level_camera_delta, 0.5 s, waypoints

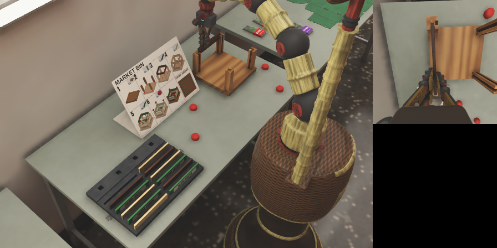R 90 1317 1718, -1 100 -1, 78 0 -63, 7. Base. Camera 2306, 0 75 67, 100 0 0

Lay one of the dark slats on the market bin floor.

R499580500501500498493 B500500500
